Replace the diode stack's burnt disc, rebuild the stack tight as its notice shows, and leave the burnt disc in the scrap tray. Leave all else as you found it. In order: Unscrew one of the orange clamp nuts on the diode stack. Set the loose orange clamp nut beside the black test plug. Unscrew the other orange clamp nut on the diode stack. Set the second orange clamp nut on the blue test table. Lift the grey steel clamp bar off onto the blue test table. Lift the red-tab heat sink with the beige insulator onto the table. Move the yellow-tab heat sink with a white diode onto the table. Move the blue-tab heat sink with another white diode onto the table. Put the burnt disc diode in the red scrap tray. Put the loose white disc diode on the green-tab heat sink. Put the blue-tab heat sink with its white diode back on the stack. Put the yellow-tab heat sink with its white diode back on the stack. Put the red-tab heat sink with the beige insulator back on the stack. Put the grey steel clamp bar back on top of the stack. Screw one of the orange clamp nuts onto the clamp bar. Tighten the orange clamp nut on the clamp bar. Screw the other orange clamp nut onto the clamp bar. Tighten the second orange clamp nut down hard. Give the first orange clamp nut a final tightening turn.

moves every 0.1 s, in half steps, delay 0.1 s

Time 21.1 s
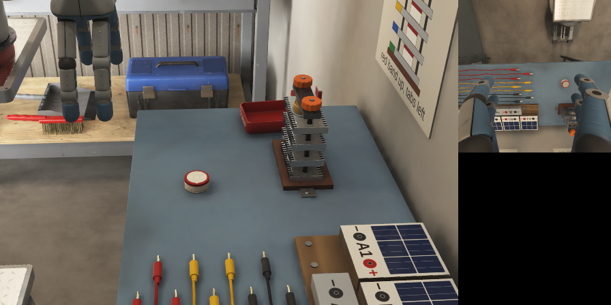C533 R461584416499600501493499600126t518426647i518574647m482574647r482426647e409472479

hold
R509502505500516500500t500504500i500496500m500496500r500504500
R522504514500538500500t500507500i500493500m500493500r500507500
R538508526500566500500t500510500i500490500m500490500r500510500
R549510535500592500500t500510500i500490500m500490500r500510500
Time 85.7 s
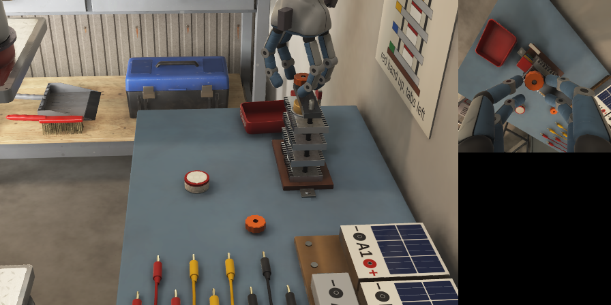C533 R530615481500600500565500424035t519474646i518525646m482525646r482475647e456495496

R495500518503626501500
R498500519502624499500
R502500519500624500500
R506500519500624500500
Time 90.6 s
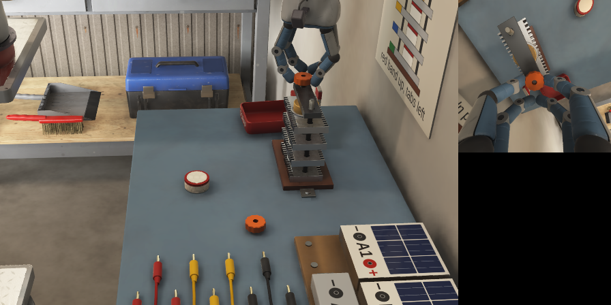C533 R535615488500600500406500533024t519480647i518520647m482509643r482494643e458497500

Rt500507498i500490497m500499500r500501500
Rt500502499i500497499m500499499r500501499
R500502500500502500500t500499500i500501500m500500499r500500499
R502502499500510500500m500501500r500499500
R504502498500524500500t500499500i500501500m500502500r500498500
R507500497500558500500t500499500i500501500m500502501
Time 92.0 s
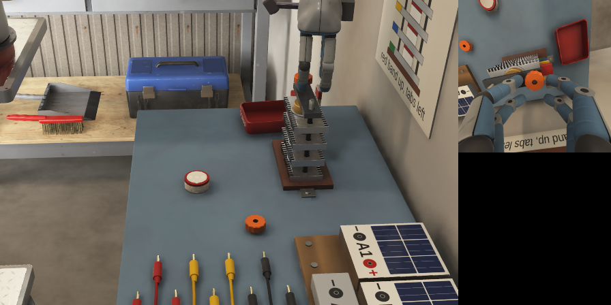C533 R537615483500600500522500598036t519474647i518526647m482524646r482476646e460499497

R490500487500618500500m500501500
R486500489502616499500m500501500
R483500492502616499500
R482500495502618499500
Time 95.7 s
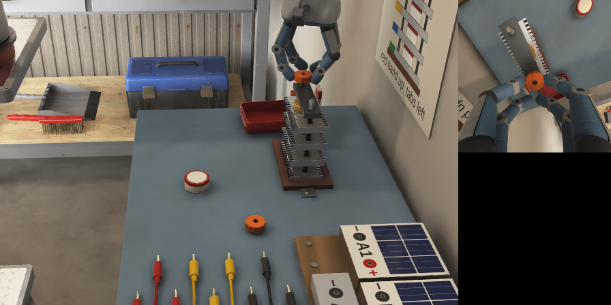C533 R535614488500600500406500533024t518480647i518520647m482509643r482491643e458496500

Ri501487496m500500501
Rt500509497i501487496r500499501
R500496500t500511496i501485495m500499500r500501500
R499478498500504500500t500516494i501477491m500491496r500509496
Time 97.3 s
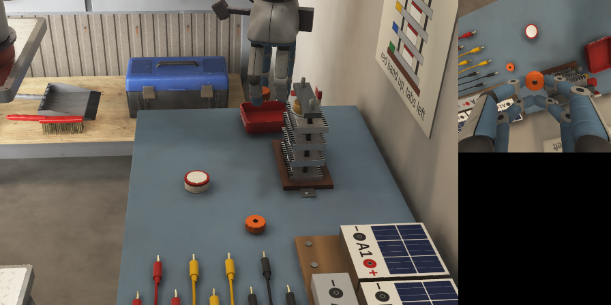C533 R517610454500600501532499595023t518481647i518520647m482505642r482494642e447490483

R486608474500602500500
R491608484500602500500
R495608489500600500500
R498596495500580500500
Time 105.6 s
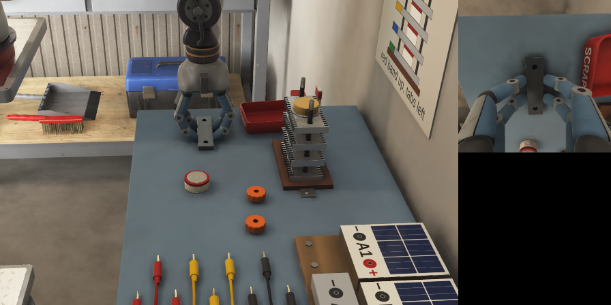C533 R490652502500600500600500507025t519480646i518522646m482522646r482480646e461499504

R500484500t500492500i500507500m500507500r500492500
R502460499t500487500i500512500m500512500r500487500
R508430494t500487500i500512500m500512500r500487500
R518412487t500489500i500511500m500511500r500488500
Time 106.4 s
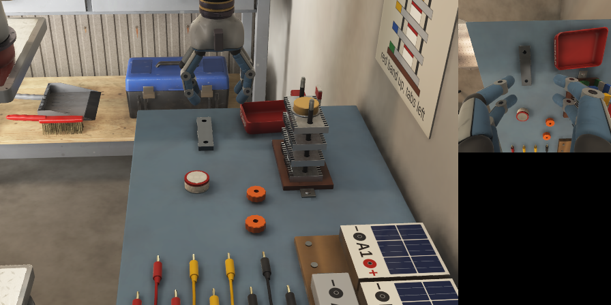C533 R498628497500600500600500507064t519460646i518540647m482540646r482460646e447486503

R569432458
R573438453
R576448450
R580456448
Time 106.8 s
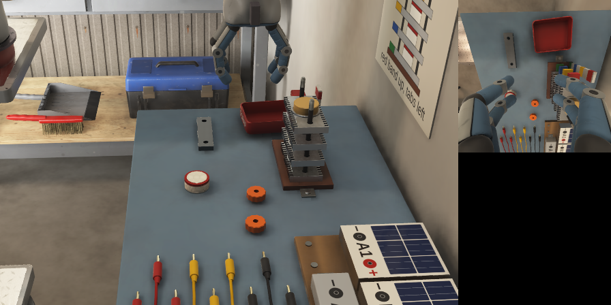C533 R513614488500600500600500507066t519459646i518541646m482540646r482459646e445485500

R582466447
R580478448
R564498458
R547518472
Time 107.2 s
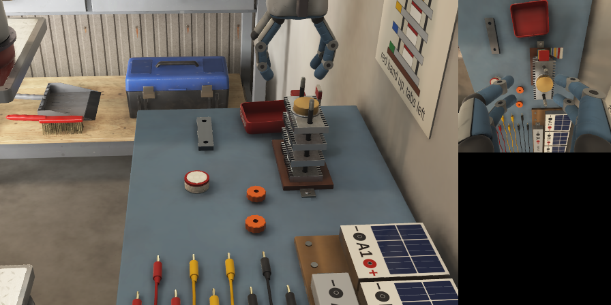C533 R529607477500600500600500507066t519459646i518541646m482540646r482459646e451491495

R524542485
R510560493
R500568500
R501564502
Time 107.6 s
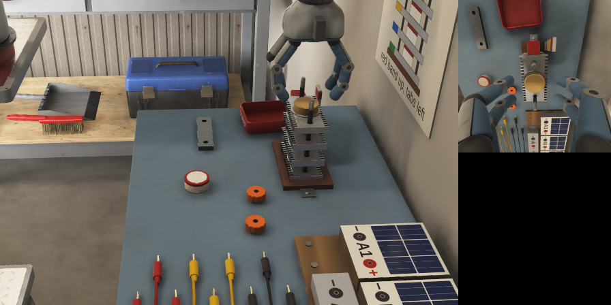C533 R534617474500600500600500507066t519459646i518541646m482540646r482459646e458498492

R501550502
R500534500
R500518500
hold
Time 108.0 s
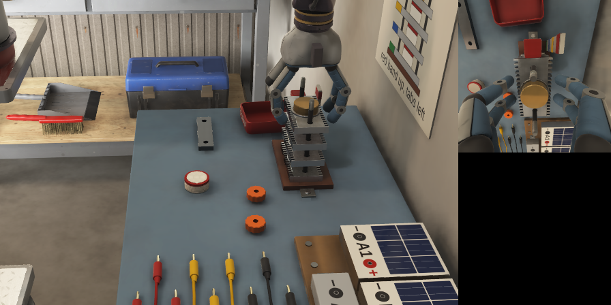C533 R534626474500600500600500507066t519459646i518541646m482540646r482459646e463503491

R500500500
hold
Rt500502500i500498500m500498500r500502500
Rt500505500i500495500m500495500r500505500
R497500499
Rt500505500i500495500m500495500r500505500
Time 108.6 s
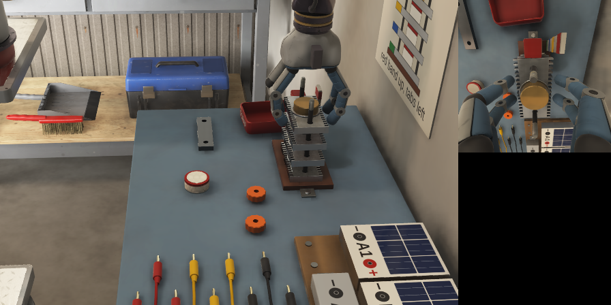C533 R534627474500600500600500507062t519461646i518539647m482539646r482461646e463503491

Rt500505500i500495500m500495500r500505500
Rt500505500i500495500m500495500r500505500
Rt500499500i500499500m500501500
Rt500505499i500491498m500491498r500508499
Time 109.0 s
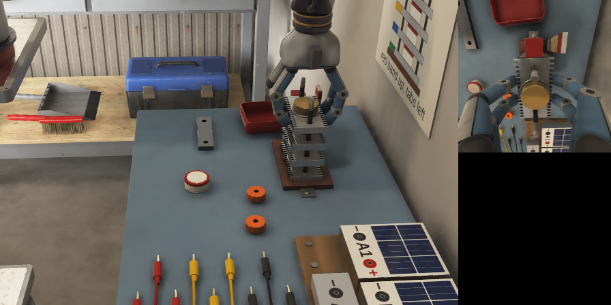C533 R534627474500600500600500507053t519466646i518535647m482535647r482466646e463503491

Rt500517496i500475493m500474493r500524494
Rt500528492i500461486m500460486r500537487
Rt500529490i500459484m500459484r500541484
Rr500540484
R500496500
R500478500
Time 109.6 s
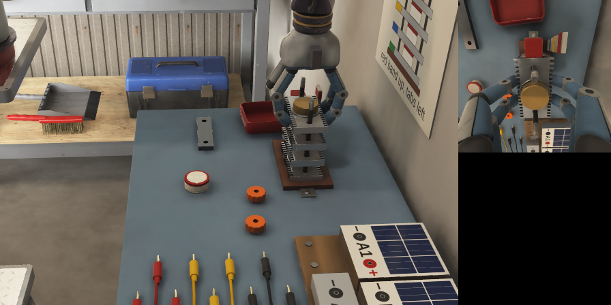C533 R534627474500600500600500507049t519468646i518533646m482533646r482467646e463503491

R500458500
R500438500
R500428500
R500424500
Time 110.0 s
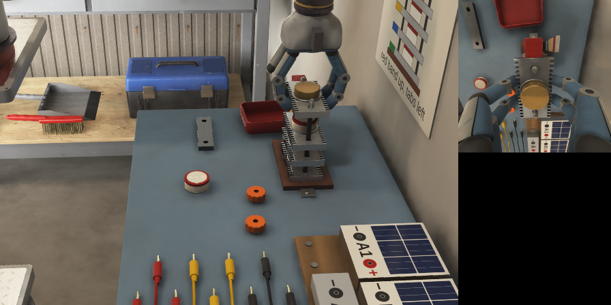C533 R533618474500600500600500507049t519468646i518533646m482533646r482467646e460500492

R498430501
R492450506
R482472513
R461500526
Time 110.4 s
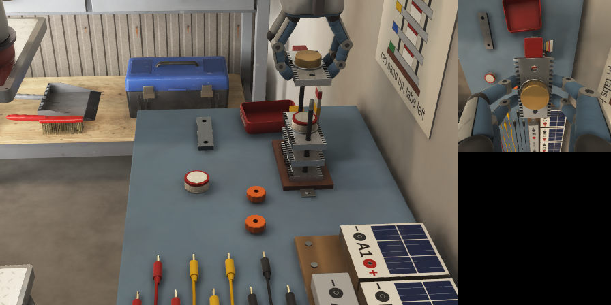C533 R532605475500600500600500507049t519468646i518533646m482533646r482467646e454493493

R442518537
R429536546
R425546547
R423552548
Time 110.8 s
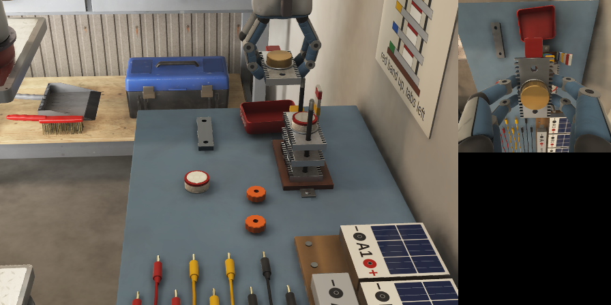C533 R520610483501600500600500507049t519468646i518533646m482533646r482467646e448488497

R425556547
R428560548
R430564545
R433568541501502502500
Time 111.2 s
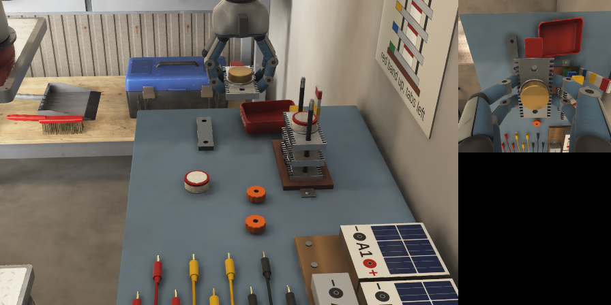C533 R504622493501600500600499507049t519468646i518533646m482533646r482467646e446485501

R439572539
R448574535
R458574528
R476562515
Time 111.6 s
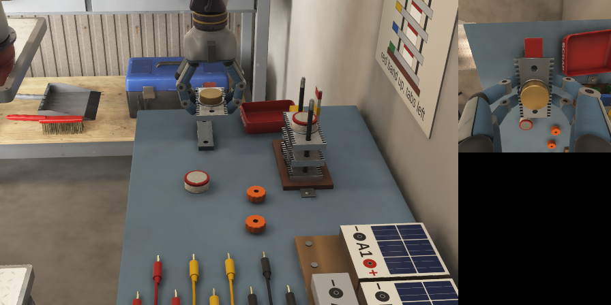C533 R492638500500600500600500507049t519468646i518533646m482533646r482467646e451489504

R490546507
R496524502
hold
hold
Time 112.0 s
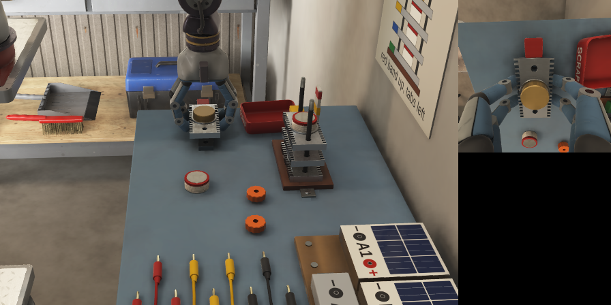C533 R490646502500600500600500507049t519468646i518533646m482533646r482467646e457495504

hold
R502508499
R502518499
R503522501
R503516501
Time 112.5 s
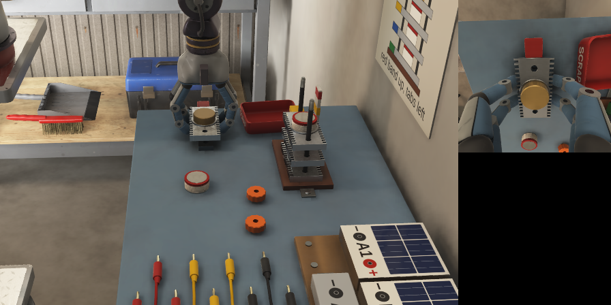C533 R490648502500600500600500507049t519468646i518533646m482533646r482467646e459496504

R502510499
hold
hold
hold
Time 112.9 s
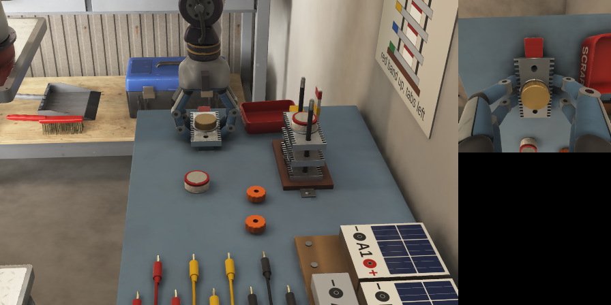C533 R491650502500600500600500507049t519468646i518533646m482533646r482468646e460498504

Rt500515497i500478495m500478495r500521495
Rt500499500i500499500m500499500r500501500
Ri500501500m500501500r500499500
hold
Rt500500499
R500498500t500499500i500501500m500500499r500499500
R500480500t500496500i500504500m500504500r500495500
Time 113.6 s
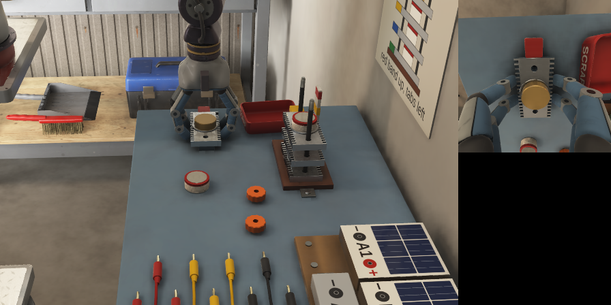C533 R490650502500600500600500507054t519465646i518536646m482535646r482465646e460498504

R500458500t500493500i500507500m500507500r500493500
R502434499t500495500i500505500
R505420498m500503500r500497500
R517408490
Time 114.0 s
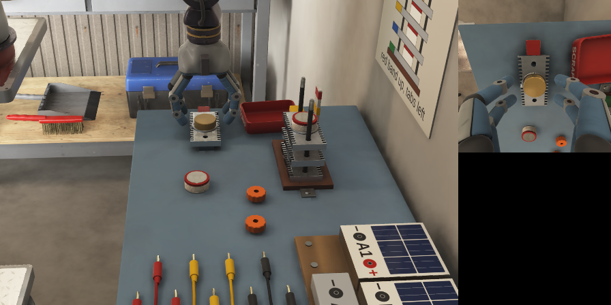C533 R491640501500600500600500507066t519459646i518541646m482541646r482459646e455492504

R530406480
R548410470
R561420461
R573434453500498500500
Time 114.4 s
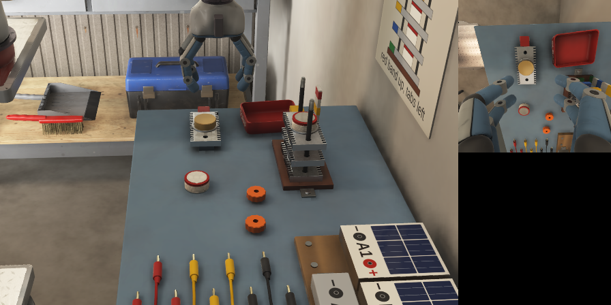C533 R498621497500600500600500507066t519459646i518541646m482541646r482459646e443483504

R578444449
R583456447
R587464445
R591476443
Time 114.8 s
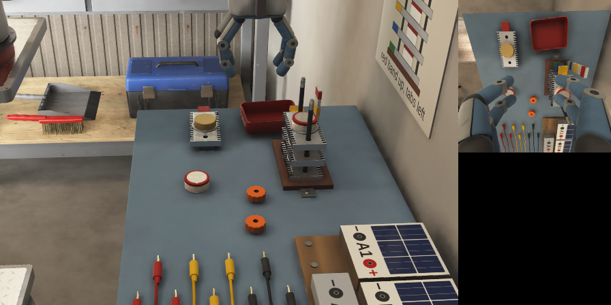C533 R515610486500600500600500507066t519459646i518541646m482541646r482459646e444484500

R587486445
R573502453
R553516467
R529538482
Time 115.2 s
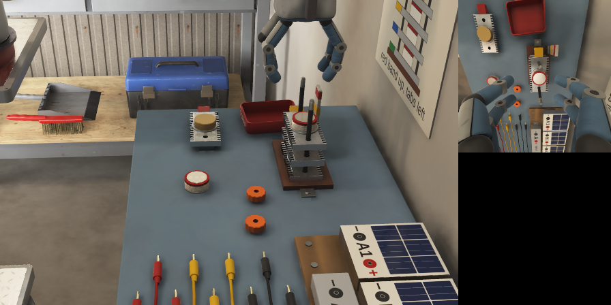C533 R532608476500600500600500507066t519459646i518541646m482541646r482459646e454493494

R510556493
R502568499
R500574500
R500574500
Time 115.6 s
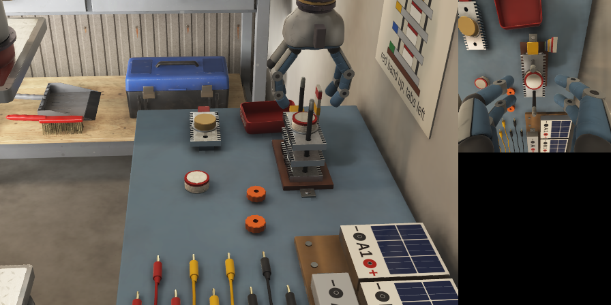C533 R534620474500600500600500507066t519459646i518541646m482541646r482459646e460500492

R498568501
R500552500
R500536500
R500518500
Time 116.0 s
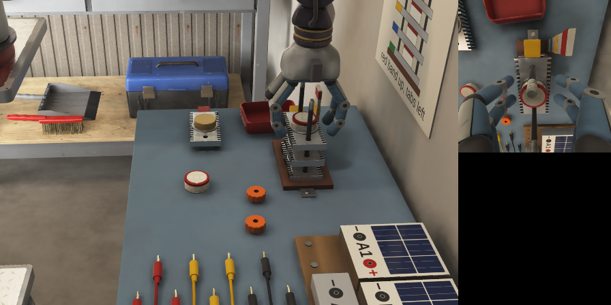C533 R534633474500600500600500507066t519459646i518541646m482541646r482459646e465506491

hold
hold
Rt499502500i500498500m500498500r500502500
R497500499t499505500i500495500m500495500r500505500
hold
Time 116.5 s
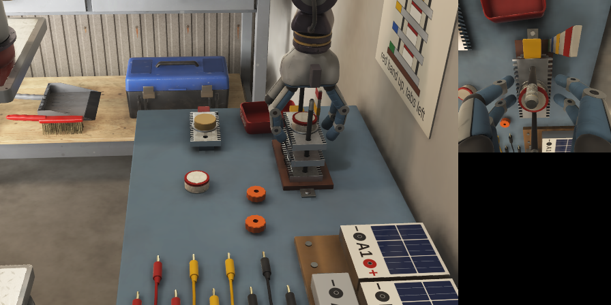C533 R534635474500600500600500507064t519460646i518541646m482541646r482459646e466508490

Rt500505500i500495500m500495500r500505500
Rt500504500i500495500m500495500r500505500
Rt500504500i500495500m500495500r500505500
Rt500499500i500495500m500495500r500505500
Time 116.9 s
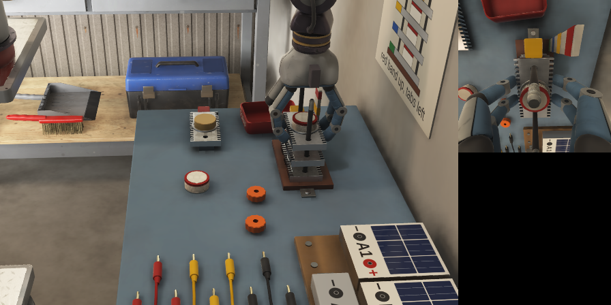C533 R534635474500600500600500507053t518465646i518535646m482535646r482465646e466507490

Rt500505500i500492499m500492499r500508499
Rt500517496i500477494m500477494r500524494
Rt500528492i500463487m500463487r500538486
Rt500529490i500460484m500460484r500541483
R500496500i500460484r500540484
R500478500
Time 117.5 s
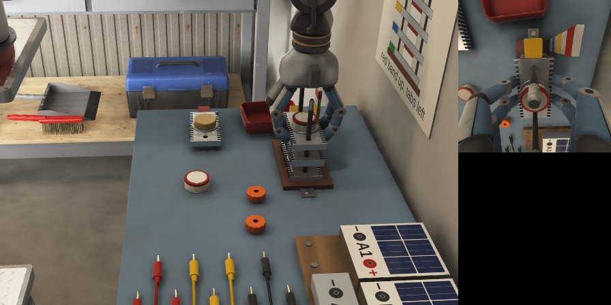C533 R534635474500600500600500507049t518467646i518533646m482533646r482467646e466508490

R500456500
R500436500
R500426500
R500418500
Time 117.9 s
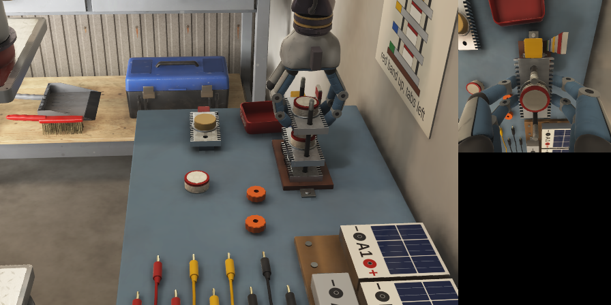C533 R534625474500600500600500507049t518468646i518533646m482533646r482468646e463503491

R500420500
R500426500
R498434501
R484458509
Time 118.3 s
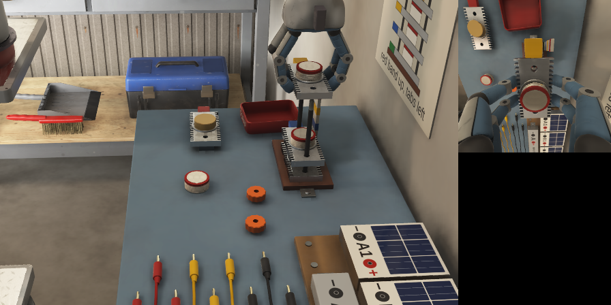C533 R534609474500600500600500507049t518468646i518533646m482533646r482468646e457496493

R468486521
R444510536
R427524547
R417534553
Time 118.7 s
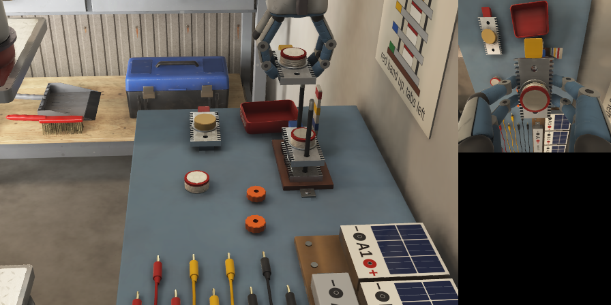C533 R525608479500600500600500507049t518468646i518533646m482533646r482468646e451490495

R417542555500502500500
R417546553
R418550553
R421556549
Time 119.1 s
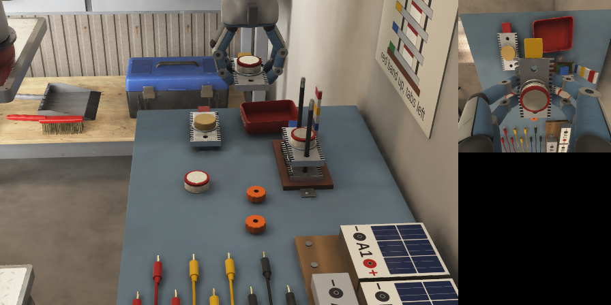C533 R508617491501600500600499507049t518468646i518533646m482533646r482468646e445484500

R428562548
R438568542
R449572532
R469562519
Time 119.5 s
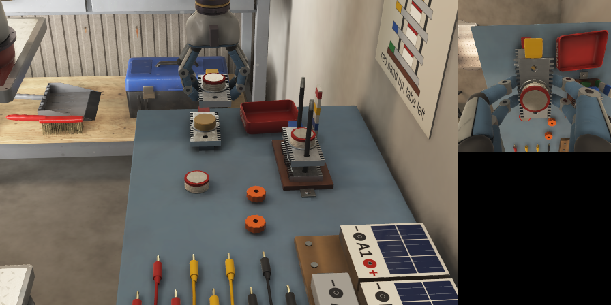C533 R493631500501600500600499507049t518468646i518533646m482533646r482468646e446485504

R486546508
R496524502
hold
R500498500
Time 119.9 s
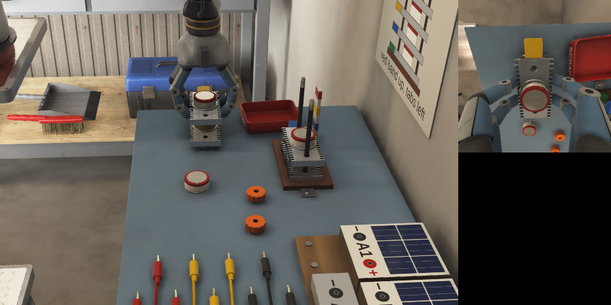C533 R490639502500600500600500507049t518468646i518533646m482533646r482468646e452490505

hold
R500500500
R500508500
R503518501500502500500
R503520501
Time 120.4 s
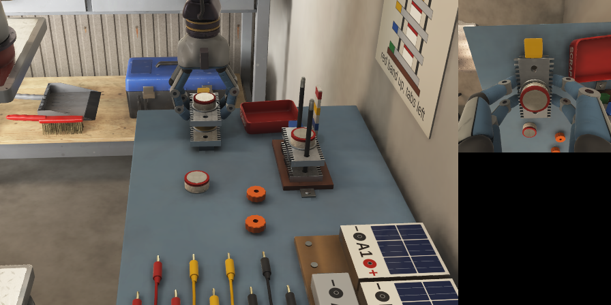C533 R490640502500600500600500506049t518468646i518533646m482533646r482468646e453490505

R501518502
hold
R500502500
hold
